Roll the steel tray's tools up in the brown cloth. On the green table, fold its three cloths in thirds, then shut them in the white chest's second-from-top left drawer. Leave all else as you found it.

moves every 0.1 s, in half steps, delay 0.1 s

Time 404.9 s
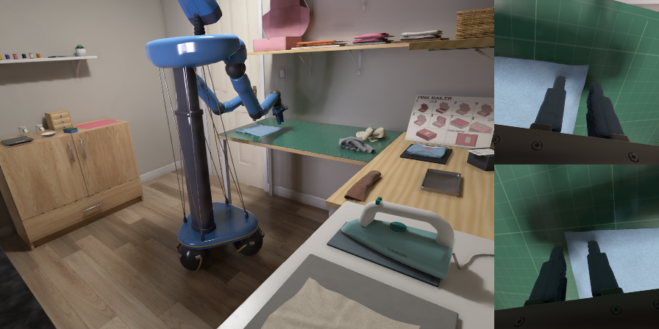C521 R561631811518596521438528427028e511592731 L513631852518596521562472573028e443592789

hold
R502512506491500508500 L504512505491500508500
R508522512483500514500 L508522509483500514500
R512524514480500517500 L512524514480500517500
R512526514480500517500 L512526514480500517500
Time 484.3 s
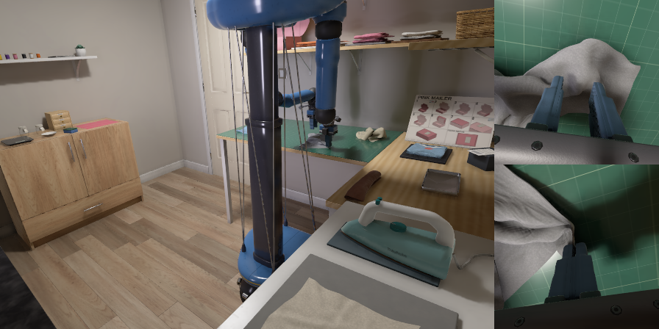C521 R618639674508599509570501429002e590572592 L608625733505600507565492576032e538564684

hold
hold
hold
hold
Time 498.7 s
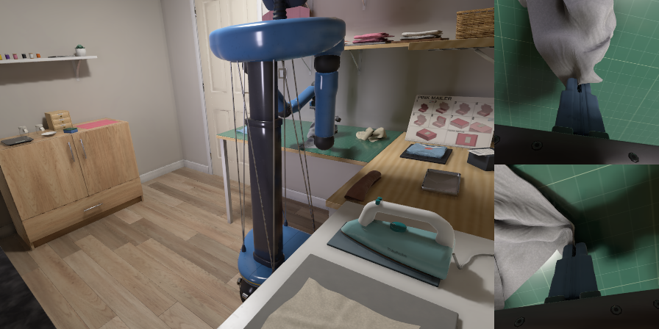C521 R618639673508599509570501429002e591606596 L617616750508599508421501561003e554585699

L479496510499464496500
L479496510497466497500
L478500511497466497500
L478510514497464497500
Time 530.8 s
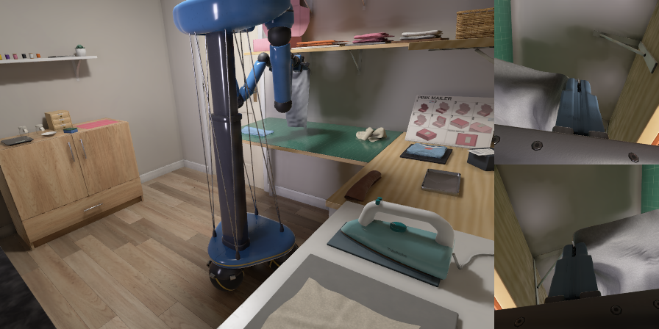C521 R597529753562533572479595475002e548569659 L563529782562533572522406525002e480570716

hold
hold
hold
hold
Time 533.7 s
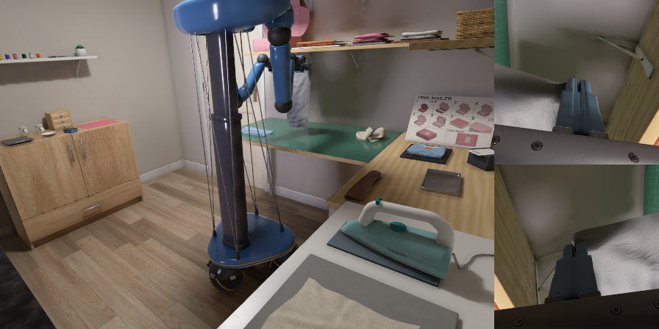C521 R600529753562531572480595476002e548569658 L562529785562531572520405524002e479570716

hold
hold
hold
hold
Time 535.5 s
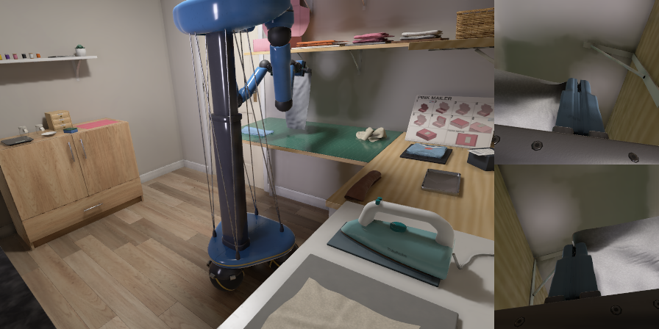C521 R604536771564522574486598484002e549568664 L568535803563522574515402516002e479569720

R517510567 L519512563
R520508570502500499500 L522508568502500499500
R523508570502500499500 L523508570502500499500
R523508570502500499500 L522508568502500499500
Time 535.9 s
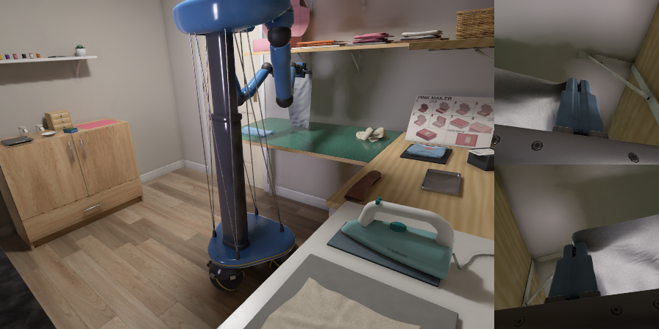C521 R608538784564520574487598485002e552564671 L572537816564520575513402515002e482567725

R522506568502500499500 L522506568502500499500
R520504567503498497500 L522504568503500497500
R519504563 L519504563
R511504538 L510504536
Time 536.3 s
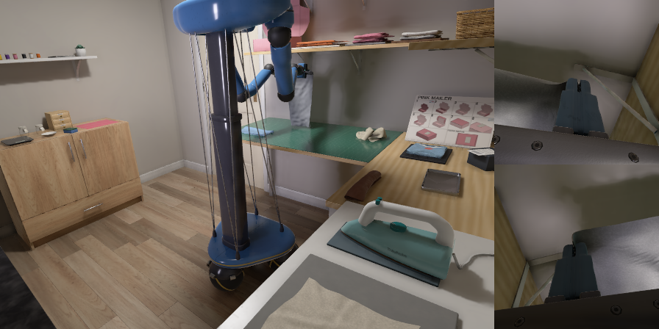C521 R614539801564517575489598487002e556556685 L577539833564517575512402513002e489562736

R503500513 L503500510
hold
R496500493 L498500491
R493520477494500505500 L495520475494500505500
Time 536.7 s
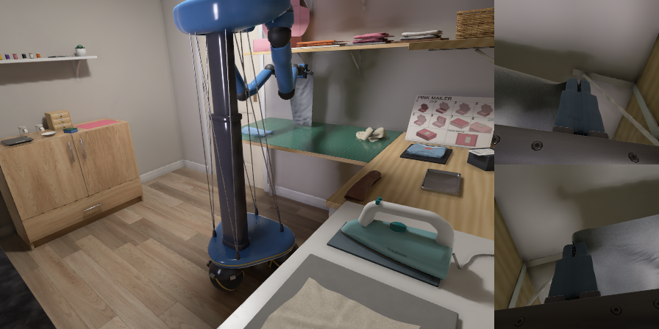C521 R614540803564517575489598487002e556555686 L578540834564517575512402513002e490561737

R489540459486500512500 L489540459486500512500
R488548452483500514500 L488548452483500514500
R488550449483500514500 L488550449483500514500
R488550449485500513500 L488550449485500513500
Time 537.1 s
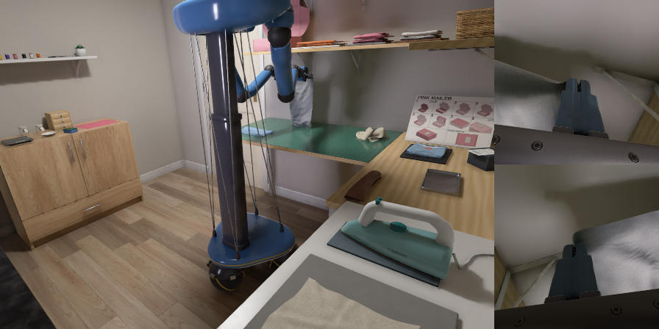C521 R612550793561532572480595476002e555560679 L575550824561532572521405524002e487564731

R488550452485500513500 L487550451485500513500
R489550454485502513500 L487550454485500513500
R489550454486502512500 L489550457486500512500
R489550457488500510500 L489550457488500510500
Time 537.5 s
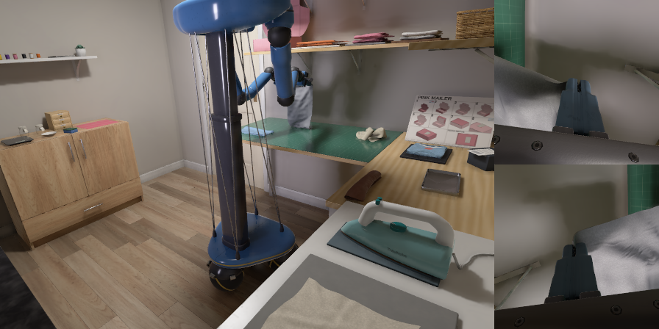C521 R610560784559544568472590467002e553563674 L573559815558544568529410533002e484566727

R489548457488500510500 L491548455488500510500
R489548457486500512500 L491548455488500510500
R489548457488500510500 L488550455486500512500
R488550455488500510500 L489548457486500512500
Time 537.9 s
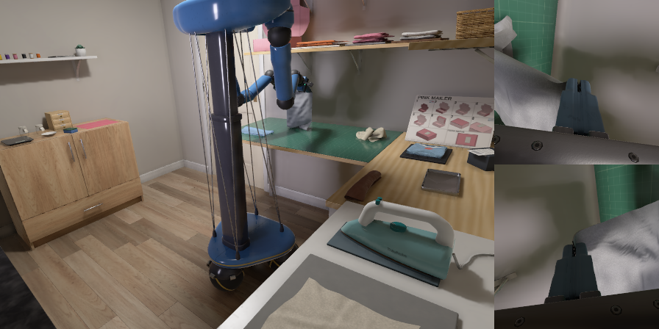C521 R607571774554555564464584458002e552566667 L570571805554555564536416541002e481568722

R491546458488500510500 L489544459488500510500
R495526475492500506500 L494528474
R498508491
L498500501498500501500
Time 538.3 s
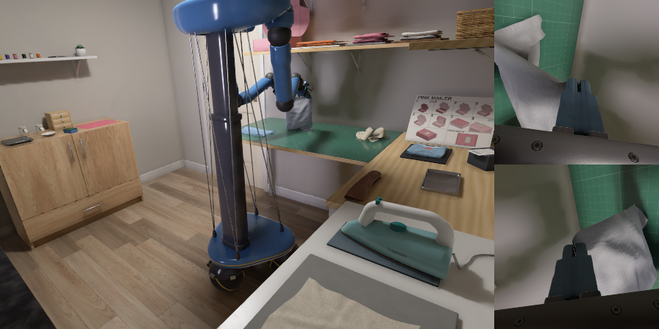C521 R605578767551562560460579453002e551568661 L569578798551562560540421547002e478570719

hold
hold
hold
hold
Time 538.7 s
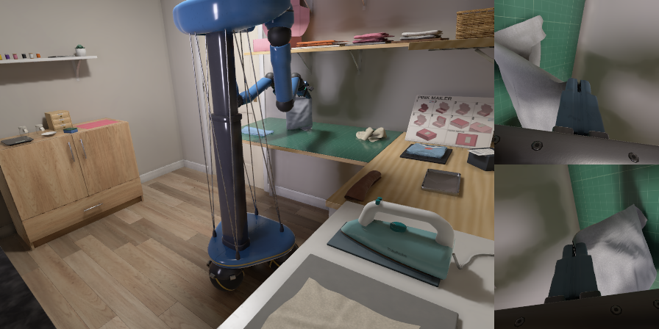C521 R605578767551562560460578453002e551568661 L568578799550562560541422547002e479570719

hold
R498498501
R498498501 L500500500
hold
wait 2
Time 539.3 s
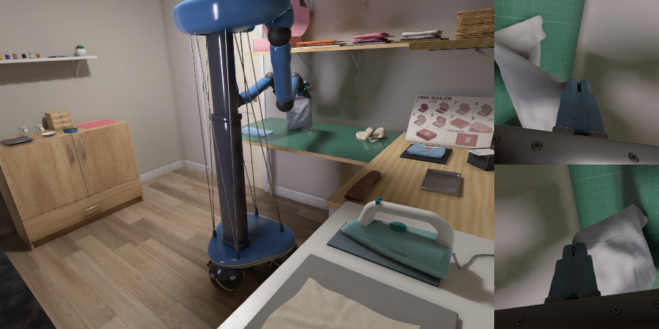C521 R605578767551562560460579453002e551568661 L569578799551562560541422547002e479569719

R495520478494500505500 L496520480495500504500
R487542461489500509500 L489542462489500509500
R485550455488500510500 L485550455488500510500
R485548455488500510500 L484548453488500510500
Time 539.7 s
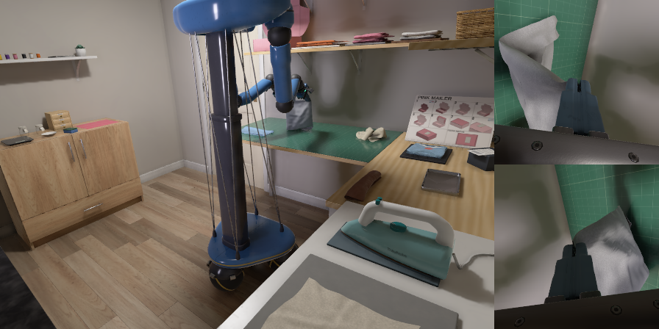C521 R603585761547568556456573448002e549570656 L567586792547568556544427552002e476570716

R482548455488500510500 L482548455488500510500
R482548457488500510500 L482548457488500510500
R482548457488500510500 L481548456488500510500
R482548455488500510500 L481548456488500510500
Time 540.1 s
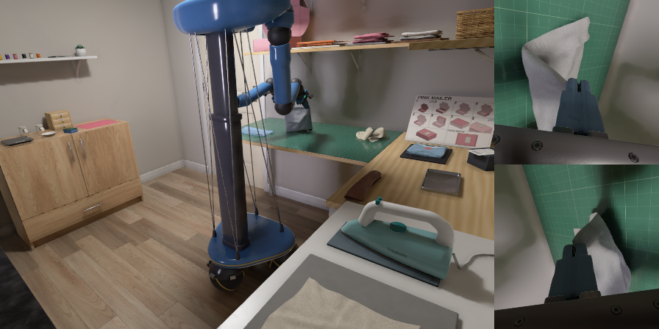C521 R600595752542576550451565443002e548571651 L563595784542576550549435557002e473571714

R482548455488500510500 L481548456488500510500
R481548456488500510500 L482548457488500510500
R482548457488500510500 L484548456487500509500
R482548457488500510500 L481548456487500509500
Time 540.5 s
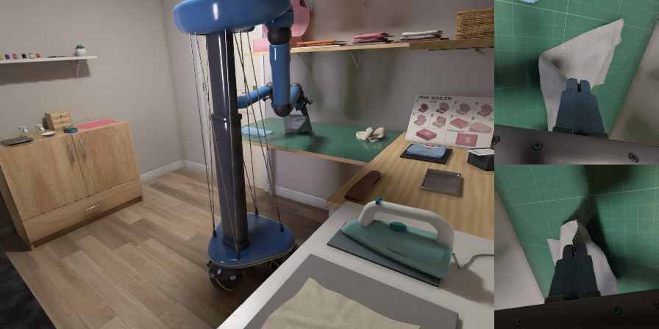C521 R596606742536583543446556437002e546572645 L559606774536583543554444563002e470572711

R481548456488500510500 L481546456488502510500
R481546456488500510500 L481546456488500510500
R481544456488500510500 L481546456488500510500
R479544454487500509500 L479544454488500510500
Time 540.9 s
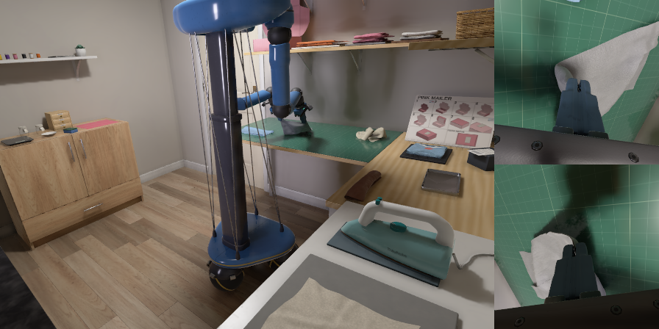C521 R591617732528590534442544432002e543573639 L554618763529590534558456568002e466572708

R477540454486500512500 L477540454486500512500
R473536452485500513500 L474536454485500513500
R471534451485500513500 L471532454485500513500
R470532452485500513500 L470530452483500514500
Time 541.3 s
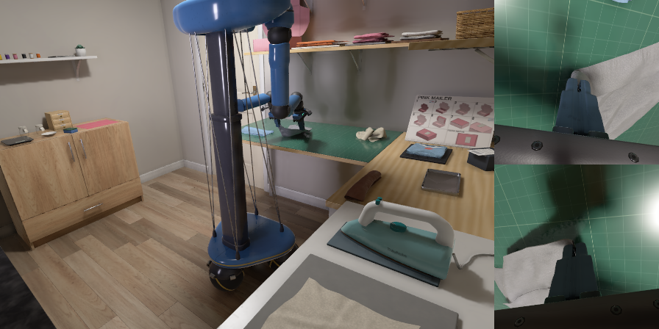C521 R586625722521594525439533428002e542573635 L549625754521594525561467572002e464572707

R470530452485500513500 L468530451483500514500
R471530451483500514500 L468530451485500513500
R470528452483500514500 L470528452485500513500
R468526454485500513500 L470526452483500514500
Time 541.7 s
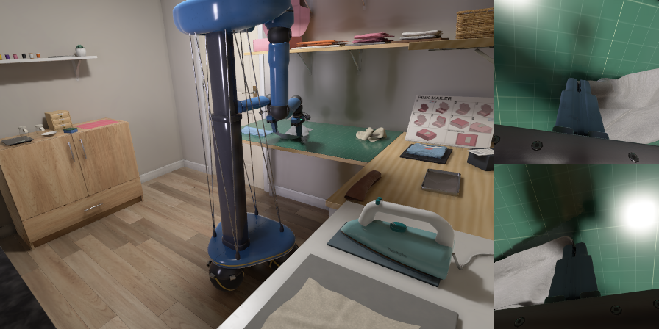C521 R579633711510599512436515425002e540572631 L542633742510599512564484575002e461573706

R465524453485500513500 L465524453483500514500
R463520453483500514500 L463520453483500511500
R461516454483500514500 L461516454482500513500
R460514453483500514500 L461514454483500514500
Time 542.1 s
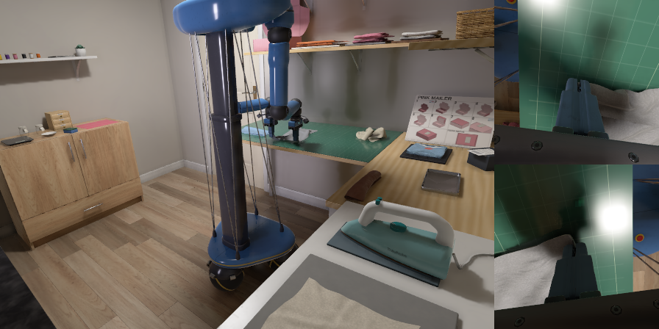C521 R571637700500600500435500424002e538572627 L534637731500600500565500576002e459573705

R461514454483500514500 L461514454483500514500
R465512459485500513500 L464514457485500513500
R478508474491500508500 L478508474491500508500
L494502492
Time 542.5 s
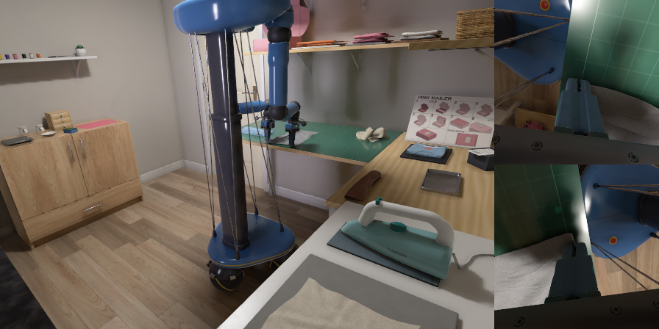C521 R563640692491599490436487425002e537572625 L527640723491599490564513575002e457573704

hold
hold
hold
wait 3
L503504500506500495500
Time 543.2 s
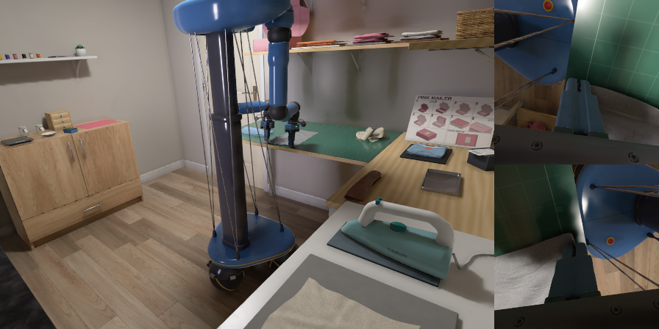C521 R563640692491599490436486425002e537572625 L527640723491599490564514575002e457573704

L504506502511500491526
R500500500 L501504502508500494500
L498504501
hold
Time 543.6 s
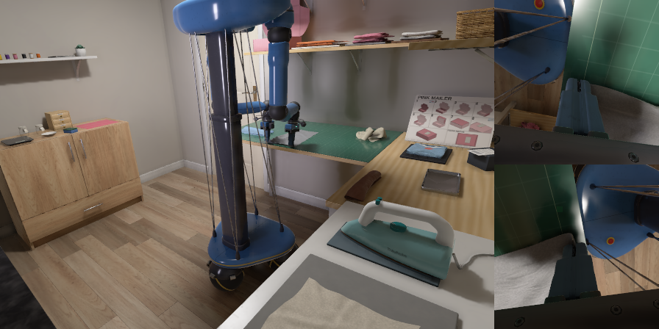C521 R563640692491599490436486425002e537572625 L527641723495600495565507576003e454572703

hold
hold
L500496500
L494486502502500499500
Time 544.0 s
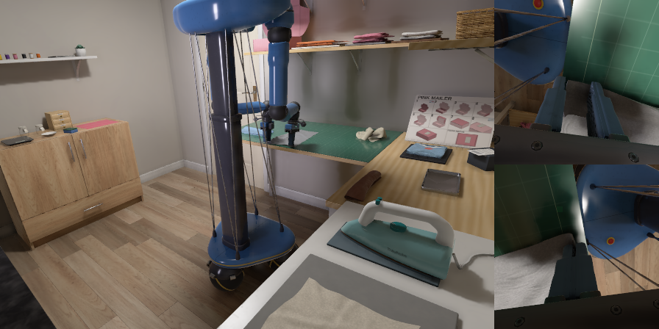C521 R563640692491599490436486425002e537572625 L527641724495600495565507576028e454572703

L485478505503500497500
L484474506503500497500
L484474506503500497500
L490484503
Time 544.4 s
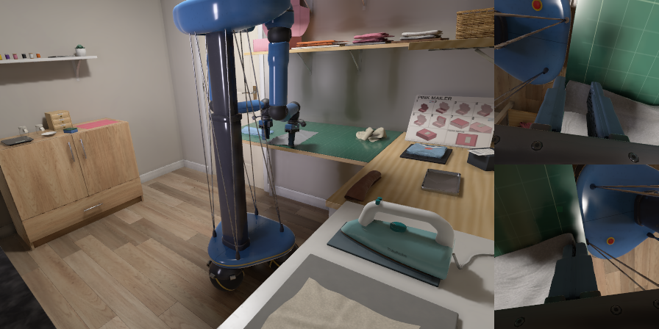C521 R563640692491599490436486425002e537572625 L525637724497600496565505576028e451572702

hold
hold
L507494502502486499500
L511488504503470500500
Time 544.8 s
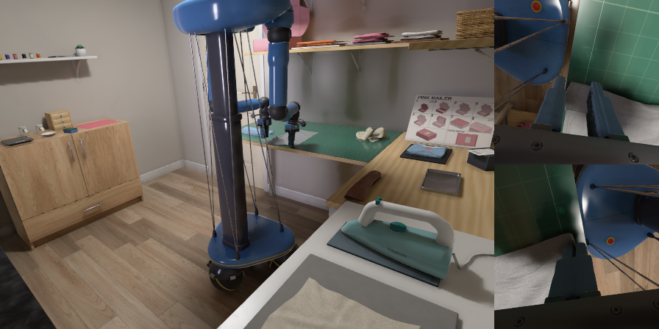C521 R563640692491599490436486425002e537572625 L524635725498600497564504577028e449572702

L513486502503464500500
L513486502502464499500
L513486502502464499500
L511486504502464499500
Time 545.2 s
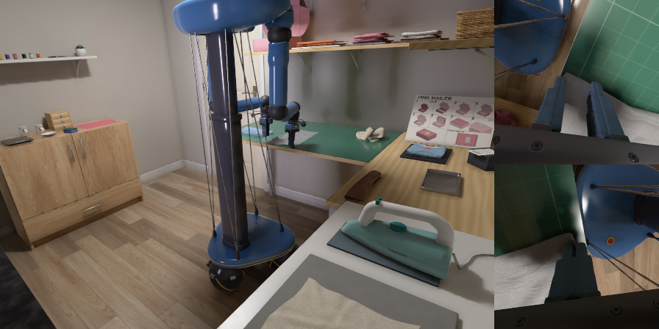C521 R563640692491599490436486425002e537572625 L526632726499600499541502591028e451572702

L511486504502464499500
L513486502502464499500
L513486502500464500500
L511488504500464500500
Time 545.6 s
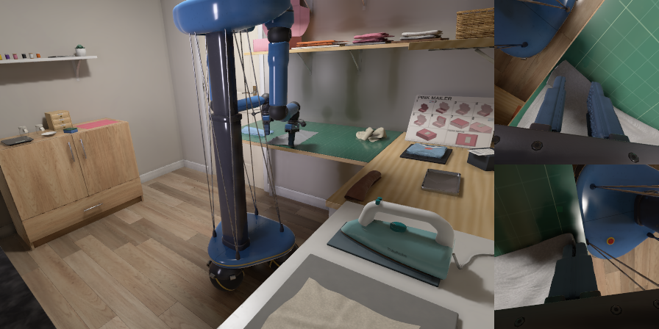C521 R563640692491599490436486425002e537572625 L529629726500600500514500599028e453572703

L513494502503462500500
L514500501503462500500
L513502502500464500500
L513504502499462498500
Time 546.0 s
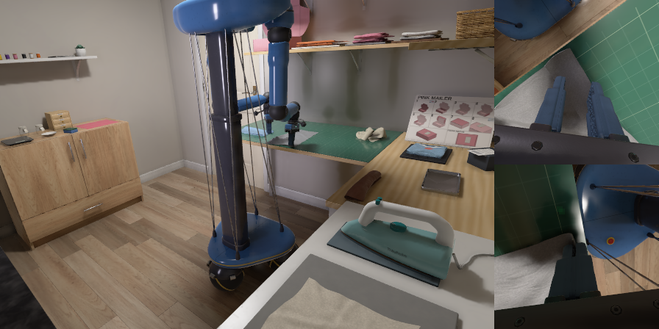C521 R563640692491599490436486425002e537572625 L532628727500600501489499599028e455572704

L513504500500462500500
L513502500500462500500
L514502501500464500500
L513504502500464500500
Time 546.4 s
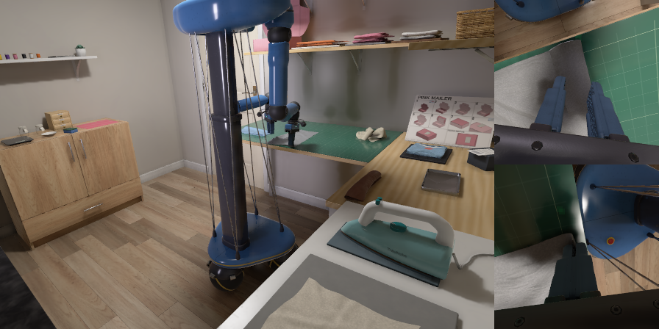C521 R563640692491599490436486425002e537572625 L535629727500600500460500592028e458573704

L513504502500462500500
L513504500500462500500
L513504500500462500500
L511502501500466500500
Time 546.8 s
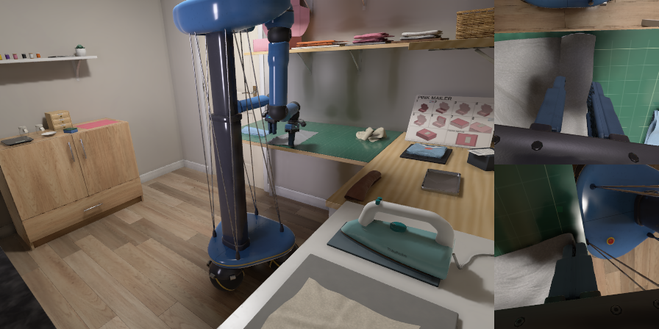C521 R563640692491599490436486425002e537572625 L537630727500600500436500577028e461573705

L508500501500480500500
hold
hold
hold
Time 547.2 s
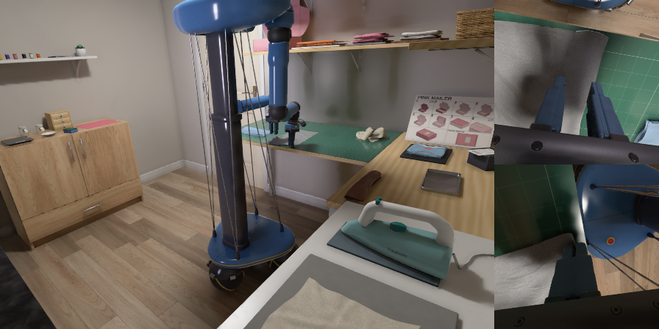C521 R563640692491599490436486425002e537572625 L539630728499600500424499565028e463573706

hold
hold
L497500500
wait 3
L492512481501500502496
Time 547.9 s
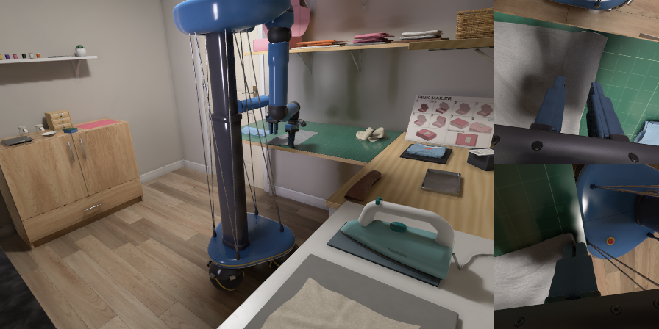C521 R563640692491599490436486425002e537572625 L539630727499600500424499565028e462573706

L482526460503500503493
L478530456504500505500
L479528460
L488518474501500502500
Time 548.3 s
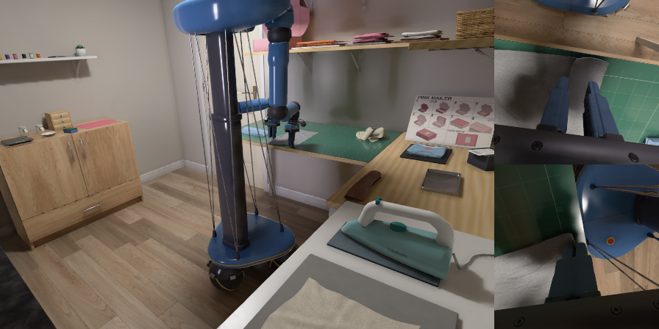C521 R563640692491599490436486425002e537572625 L535635720497600503424496565021e459573705

L495506491
hold
hold
L499516498
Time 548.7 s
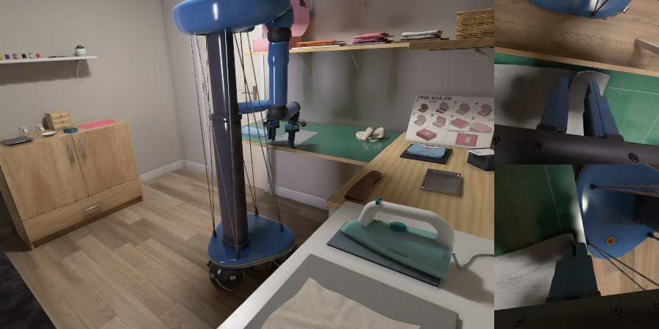C521 R563640692491599490436486425002e537572625 L534637718496600503424495565021e457573705

L499532498
L500526497
L500514500
L500508500
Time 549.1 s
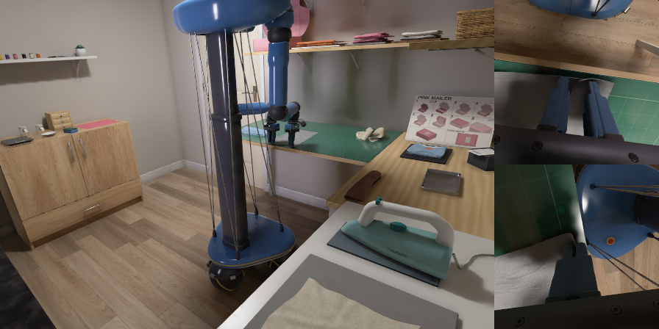C521 R563640692491599490436486425002e537572625 L534642717496600503424495565021e458573705

L500506500
L500504500
hold
hold
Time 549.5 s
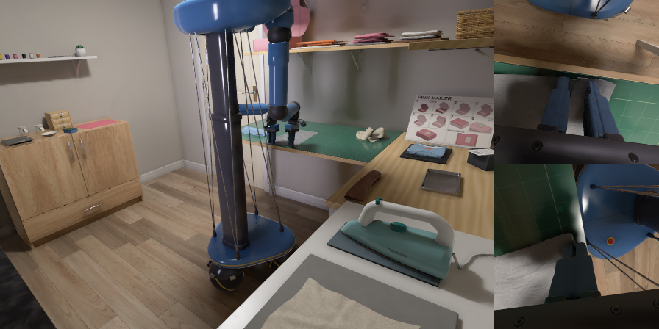C521 R563640692491599490436486425002e537572625 L534643717496600503424496565021e458573705

L498500501500500500497
L498500501500500500493
L498500501
L497500503500500500490
L494500505500500500493
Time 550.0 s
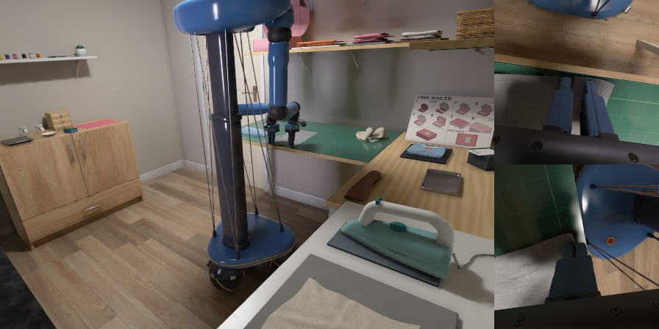C521 R563640692491599490436486425002e537572625 L534643718497600503424496565011e458573705

L492500506500500500494
hold
hold
hold
hold
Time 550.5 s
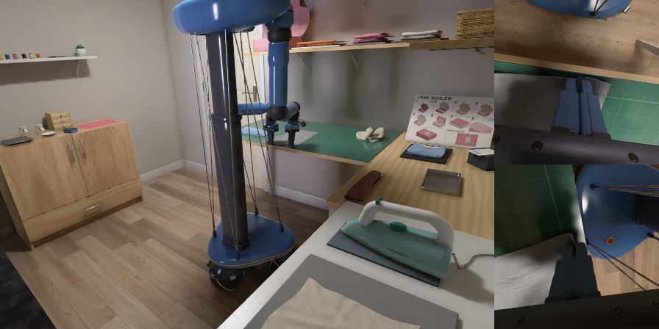C521 R563640692491599490436486425002e537572625 L533643719497600503424496565005e457573704

L497502500500500500490
hold
hold
hold
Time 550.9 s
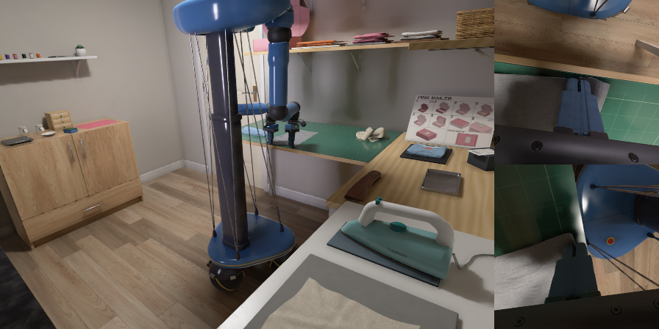C521 R563640692491599490436486425002e537572625 L533643719497600503424496565001e456573704

L498492501
L498482504
L498478504
L497478505499500498500
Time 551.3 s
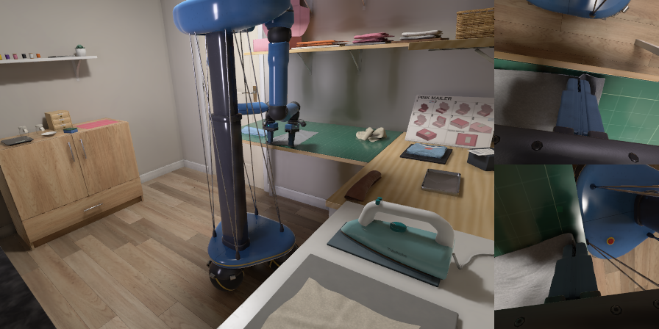C521 R563640692491599490436486425002e537572625 L532640719497600503424496565001e456573704

L489478512497500497500
L479476518495500494500
L474480522494500492500
L475484524495500494500
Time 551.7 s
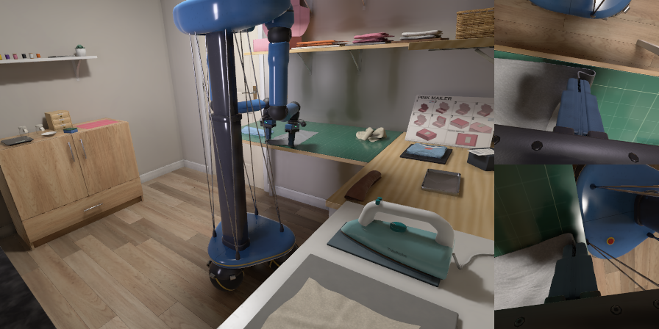C521 R563640692491599490436486425002e537572625 L528635723501600499424501565001e451572703

L477490522496500495500
L477498522496500495500
L477504522495500494500
L478506521496500495500
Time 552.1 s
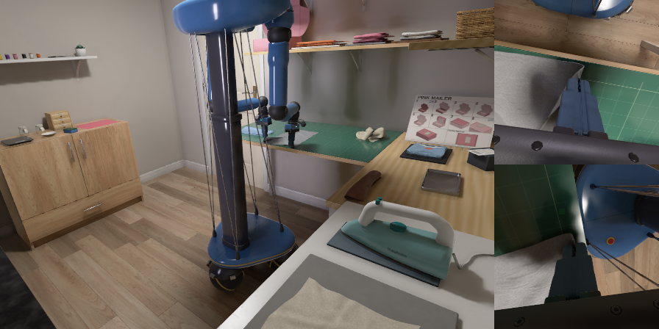C521 R563640692491599490436486425002e537572625 L523634728505600495424507565001e447571699

L482510516497500497500
L486516512
L488518510500498497500
L489516509
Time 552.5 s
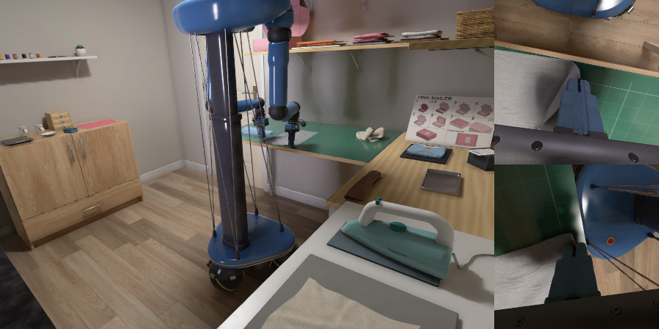C521 R563640692491599490436486425002e537572625 L520637731507600494424509565001e446571698

L493510504500500500500
hold
hold
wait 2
R503490503502500499500 L501490504496488498500
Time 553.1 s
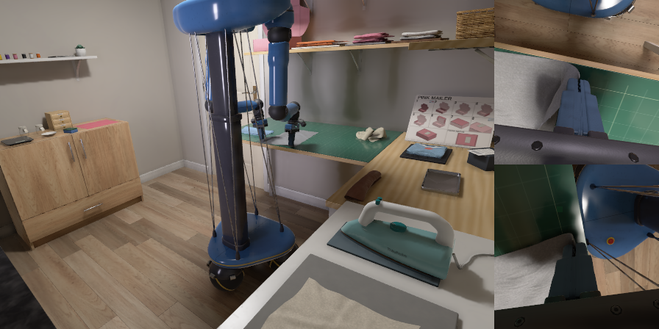C521 R563640692491599490436486425002e537572625 L519639731508600494424510565001e445571697

R506478508505500496500 L504480507490474498500
R506474510506500495500 L505476506490468498500
R505476509506500495500 L505478506490468498500
R505476509505500496500 L504478507490468498500
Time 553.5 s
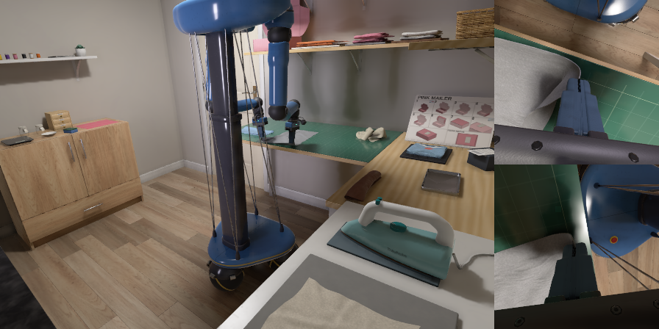C521 R565636694494600493435491424002e537572624 L520635733511599489414515548001e446571696

R506474510505500496500 L504478507490470498500
R506474510506500495500 L505478506490470498500
R506476508506500495500 L506476508490468498500
R506476508506500495500 L506476508490468498500
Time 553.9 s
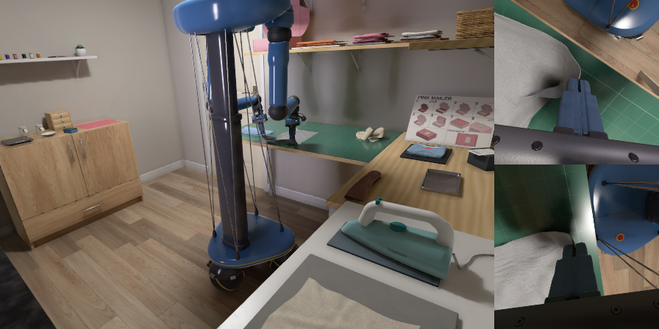C521 R566631695497600497435495424002e537572623 L521630734515598486406519529001e447571696

R506474510505500496500 L506476508490470498500
R509470513506500495500 L508472509489470496500
R513466515508500494500 L512468514489468493500
R513464515508500494500 L513466515488468492500
